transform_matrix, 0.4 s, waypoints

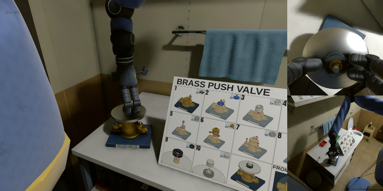R 629 22 930, -1 0 -100, -77 -64 1, 45, tips 0 -35 159, 15 33 160, -15 33 160. Camera 69 -281 1276, 84 36 -42, 37 -93 -4
matrix: 0.638 -0.770 -0.006 0.629 -0.770 -0.638 -0.001 0.022 -0.003 0.006 -1.000 0.930; gripper: 0.045; thumb: 0.000 -0.035 0.159; index: 0.015 0.033 0.160; middle: -0.015 0.033 0.160

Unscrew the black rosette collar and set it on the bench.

matrix: -0.120 -0.993 -0.009 0.629 -0.993 0.120 -0.003 0.021 0.004 0.009 -1.000 0.930; thumb: 0.000 -0.034 0.159; index: 0.015 0.034 0.160
